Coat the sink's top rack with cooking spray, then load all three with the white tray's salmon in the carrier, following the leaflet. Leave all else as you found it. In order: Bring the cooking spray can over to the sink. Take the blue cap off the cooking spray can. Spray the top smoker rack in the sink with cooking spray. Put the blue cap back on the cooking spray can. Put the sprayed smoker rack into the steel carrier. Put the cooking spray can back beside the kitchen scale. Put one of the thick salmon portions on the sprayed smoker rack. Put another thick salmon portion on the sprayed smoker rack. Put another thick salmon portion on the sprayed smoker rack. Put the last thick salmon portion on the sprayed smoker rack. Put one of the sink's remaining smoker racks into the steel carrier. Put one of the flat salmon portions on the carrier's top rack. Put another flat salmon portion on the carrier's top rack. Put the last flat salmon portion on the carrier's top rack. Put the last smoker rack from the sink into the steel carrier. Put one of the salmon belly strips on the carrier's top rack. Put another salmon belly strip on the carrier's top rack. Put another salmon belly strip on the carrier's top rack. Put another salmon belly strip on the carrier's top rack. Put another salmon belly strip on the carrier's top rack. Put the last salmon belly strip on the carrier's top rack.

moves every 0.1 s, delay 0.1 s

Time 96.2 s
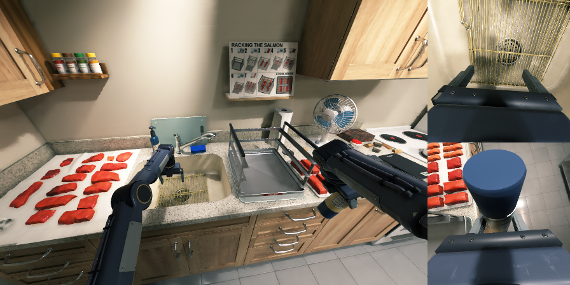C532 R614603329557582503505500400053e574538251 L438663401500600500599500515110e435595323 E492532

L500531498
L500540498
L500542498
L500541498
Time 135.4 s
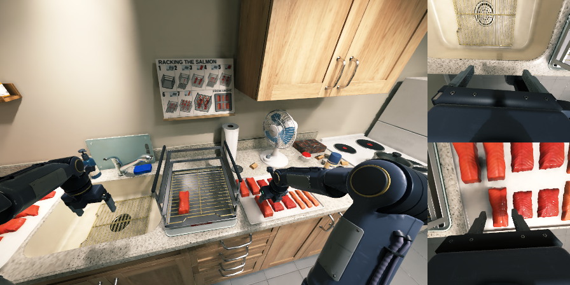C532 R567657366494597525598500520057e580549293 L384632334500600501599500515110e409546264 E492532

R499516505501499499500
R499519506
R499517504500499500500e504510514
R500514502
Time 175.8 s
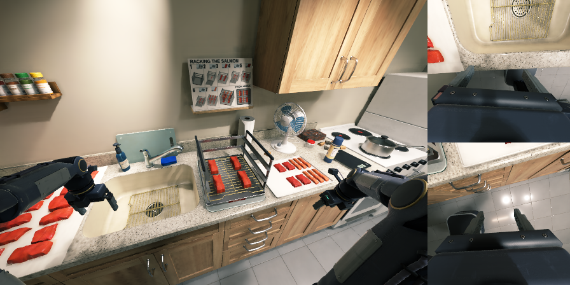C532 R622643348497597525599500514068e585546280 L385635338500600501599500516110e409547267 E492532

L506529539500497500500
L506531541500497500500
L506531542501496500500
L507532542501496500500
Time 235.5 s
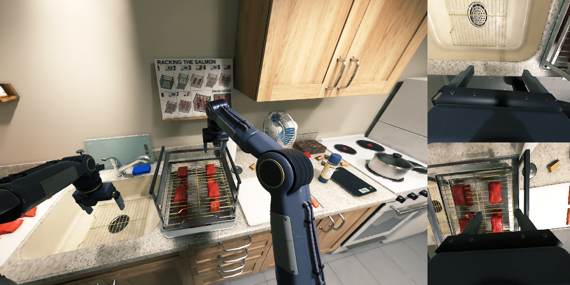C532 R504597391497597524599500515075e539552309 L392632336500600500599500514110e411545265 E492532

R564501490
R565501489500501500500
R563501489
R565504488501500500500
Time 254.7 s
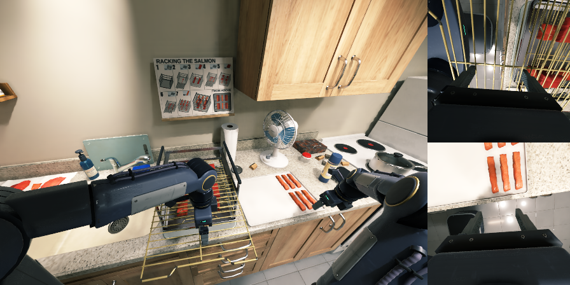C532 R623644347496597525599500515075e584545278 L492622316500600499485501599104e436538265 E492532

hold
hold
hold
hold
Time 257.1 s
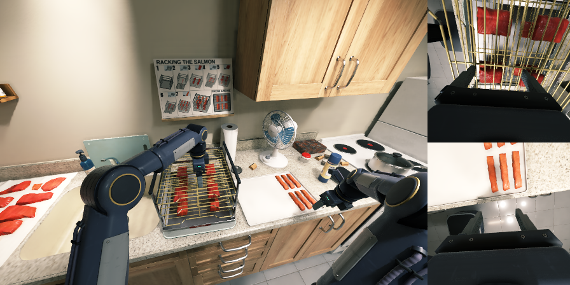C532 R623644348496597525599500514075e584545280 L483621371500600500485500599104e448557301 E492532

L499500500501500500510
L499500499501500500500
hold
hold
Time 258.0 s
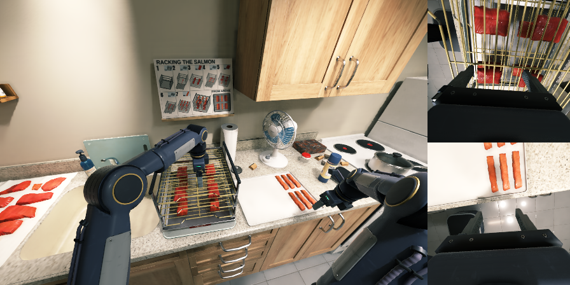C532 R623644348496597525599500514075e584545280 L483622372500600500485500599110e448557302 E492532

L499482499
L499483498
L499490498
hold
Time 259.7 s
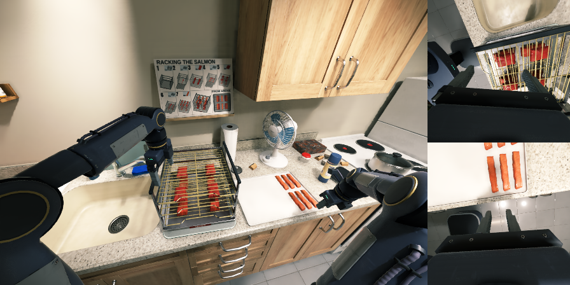C532 R623644349496597525599500515032e584546281 L450598353500600501519499598110e428544279 E492532

R487511540500497499500 L459500480499525500500
R486513544500497499500 L461500480499524500500
R487514539500498500500 L460499480500525500500
R490514528501498500500 L460499479500525500500
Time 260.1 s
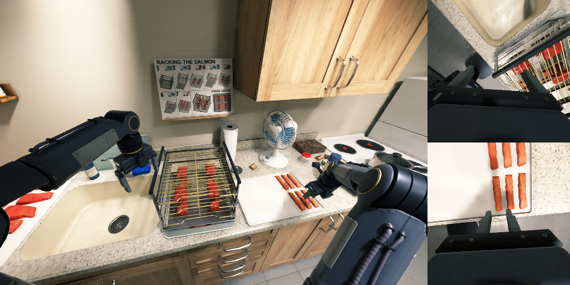C532 R617650367495597525598500519032e585552292 L432598344500600500554500584110e420542268 E492532

R494515518501499500500 L459499478500524500500
R497516511 L459499479500525501500
R498517506 L460499480499525501500
R499516504 L460500480499524500500
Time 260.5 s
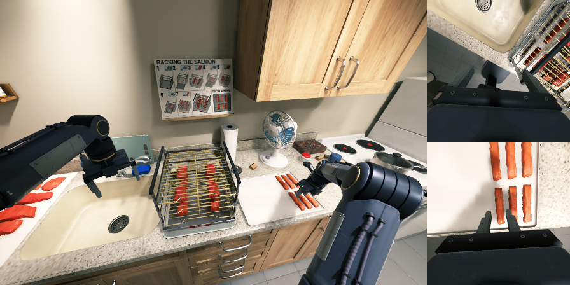C532 R615657375495597525598500520032e586557301 L415598336500600500582500557110e416541258 E492532

R499510501 L461500480500524500500
L462499481500524500500
L467499483500520500500
L474499487500516501500
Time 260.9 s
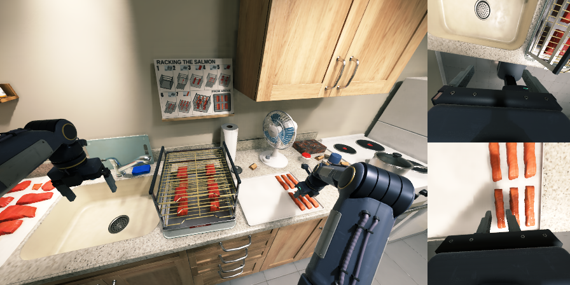C532 R615661376495597525598500520032e587560304 L398598328501600500597500525110e415540252 E492532

L487499493500509501500
L496500497
hold
hold
R500499499
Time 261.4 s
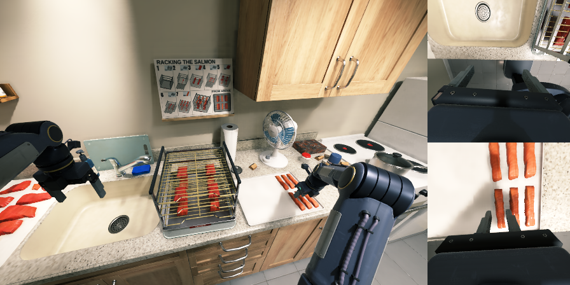C532 R615661376495597525598500520032e587560303 L393598325500600500599500514110e415540250 E492532

hold
R499499499
L501500499
hold
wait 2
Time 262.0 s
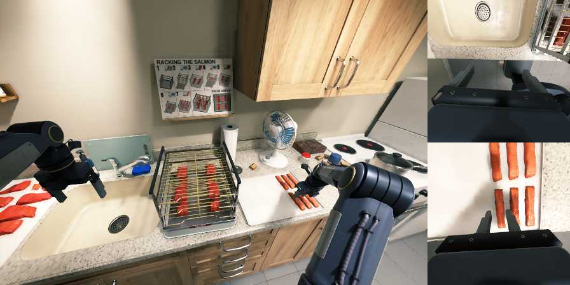C532 R614661376495597525598500520032e587560303 L393598325500600500599500514110e415540250 E492532

R501508500
R502517500
R501519502 L500499499
R499516503
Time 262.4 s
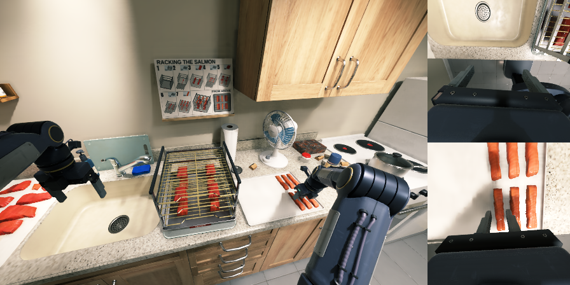C532 R615665376495597525598500520032e588562305 L393598325500600500599500514110e415540250 E492532

R499513503
R499511502
R500506500
hold
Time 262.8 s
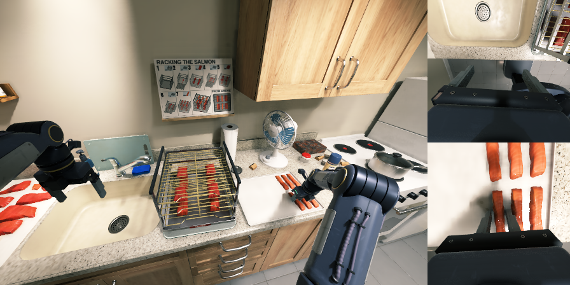C532 R615671378495597525598500520032e589565308 L393598325500600500599500514110e415540250 E492532

hold
R499499499500499500497
hold
hold
R500499499
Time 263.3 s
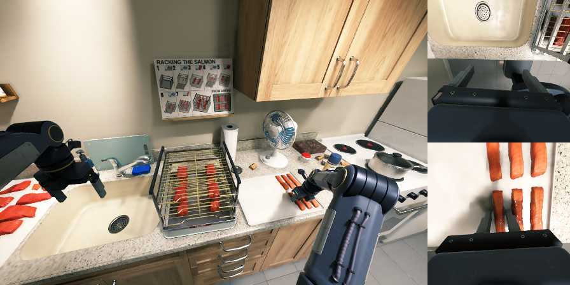C532 R615671378494597525598500521032e589566308 L393598325500600500599500514110e415540250 E492532

R500499499500500500497
R500499499500500500497
hold
R500499499500501499497
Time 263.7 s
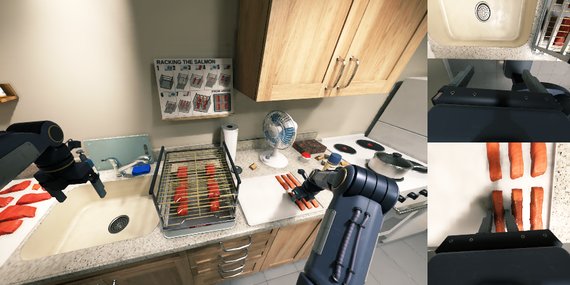C532 R615671378494597525598500521027e589566308 L393598325500600500599500514110e415540250 E492532

hold
R499499499500500500500
hold
R500499499501500500497
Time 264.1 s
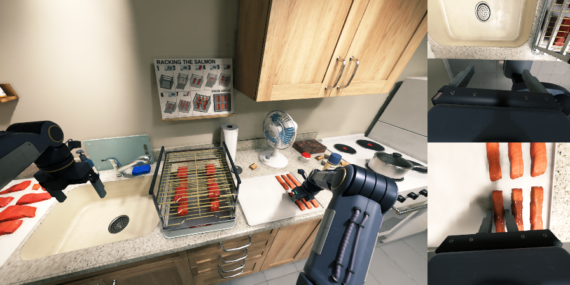C532 R615671378495597525598500520026e589566308 L393598325500600500599500514110e415540250 E492532

hold
R500499499500500500500
hold
hold
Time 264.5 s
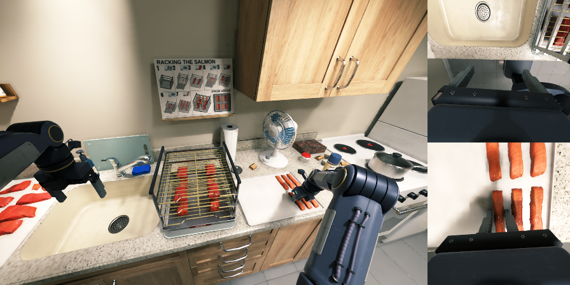C532 R615671378495597525598500520026e589566308 L393598325500600500599500514110e415540250 E492532

R500491499
R499482499
R495471498
R489464497
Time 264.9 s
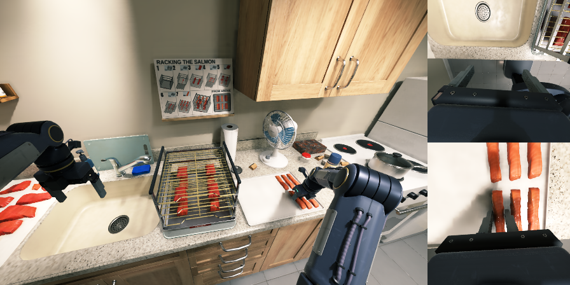C532 R614666377495597525598500520026e588564307 L393598325500600500599500514110e415540250 E492532

R477462494
R465463492
R460464491
R459464491
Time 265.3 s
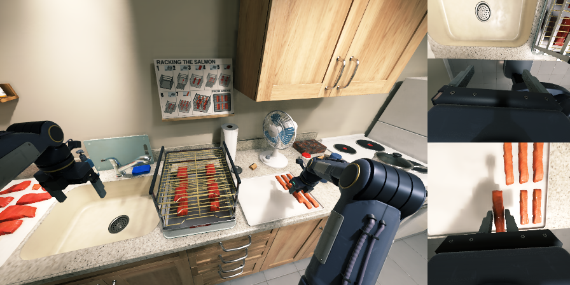C532 R603650375495597526598500520026e582554299 L393598325500600500599500514110e415540250 E492532

R459465491
R460466490
R459465491
R459465491
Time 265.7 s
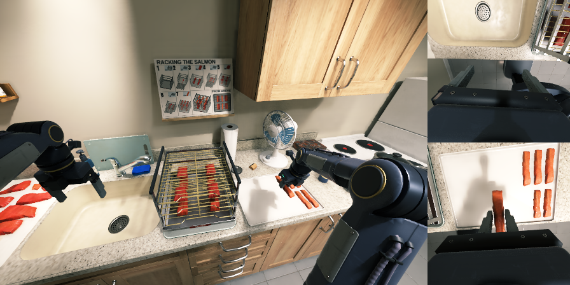C532 R585635371495597526598499520026e575545288 L393598325500600500599500514110e415540250 E492532

R458465491
R459466490
R459465491
R460465491
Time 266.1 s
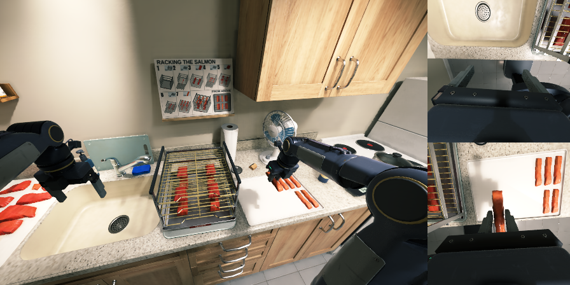C532 R567620368495597526598499520026e572540279 L393598325500600500599500514110e415540250 E492532

R459465491
R460466491
R458468492
R456472492500501500500
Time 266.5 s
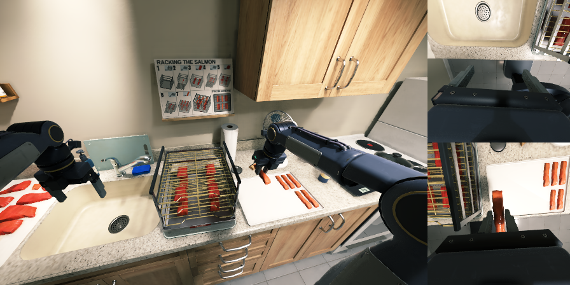C532 R549605364495597526598499520026e571538274 L393598325500600500599500514110e415540250 E492532

R453478494500502500500
R450484495500502501500
R448490496500502501500
R448496498500502500500
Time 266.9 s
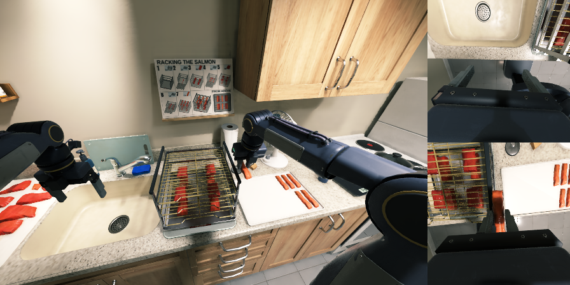C532 R528596362496597526599500517026e567538276 L393598325500600500599500514110e415540250 E492532

R447504499500502500500
R448510499
R448513499
R449514500
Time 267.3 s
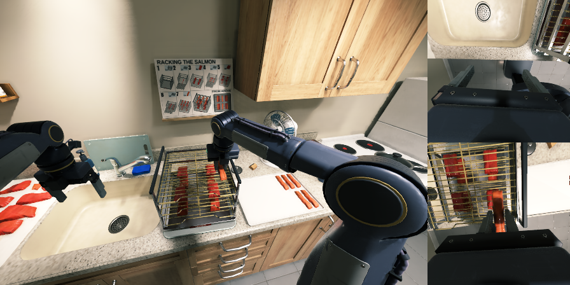C532 R504599362497597526599499515026e557538284 L393598325500600500599500514110e415540250 E492532

R450514500
R449514500
R450514500
R449515500
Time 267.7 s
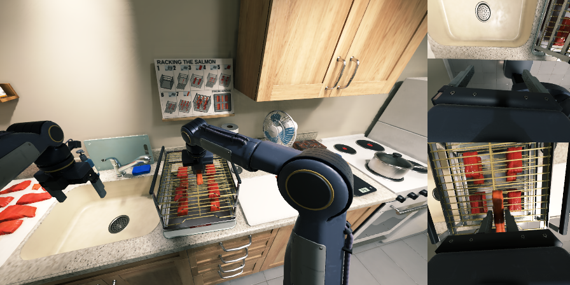C532 R482605362497597526599499515026e542541292 L393598325500600500599500514110e415540250 E492532

R449515500
R453515500
R465518500
R478520499
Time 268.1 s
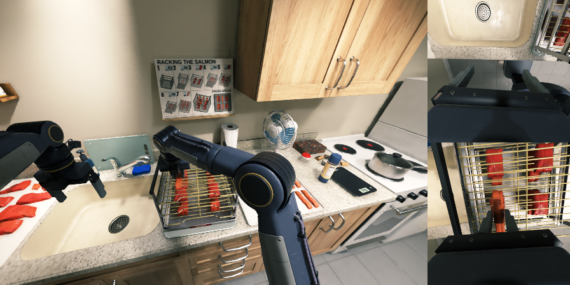C532 R460613362497597525599499515026e525548298 L393598325500600500599500514110e415540250 E492532

R492516500
R500511499
R502505499
hold
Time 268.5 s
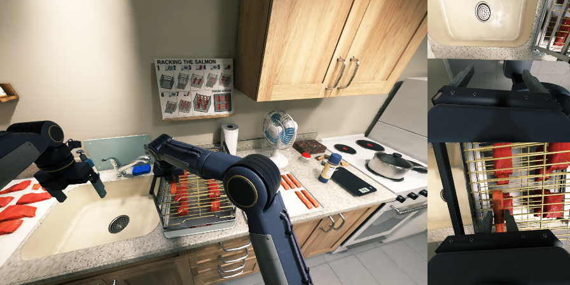C532 R456619362497597526599500515026e520551300 L394598325500600500599500514110e415540250 E492532

hold
R501500499500500500515
hold
hold
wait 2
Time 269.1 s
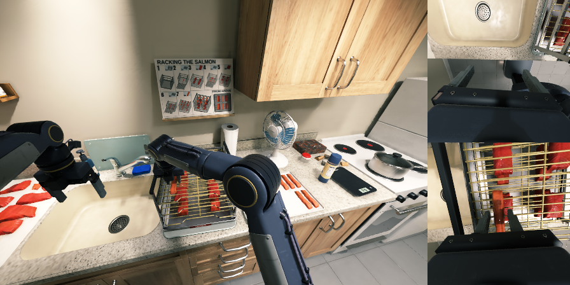C532 R456619362497597526599500515041e520551300 L393598325500600500599500514110e415540250 E492532

hold
R502490499
R503476498
R513469499
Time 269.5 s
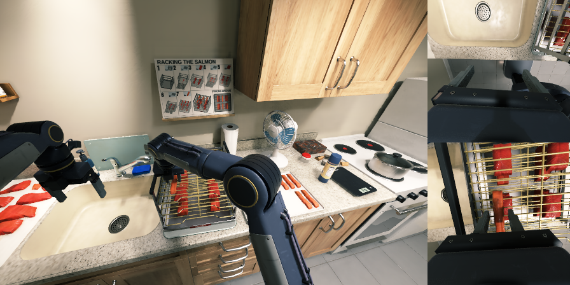C532 R456617362497597526599499515041e520551300 L394598325500600500599500514110e415540250 E492532

R532471503
R549478507500499500500
R559483510
R561487511
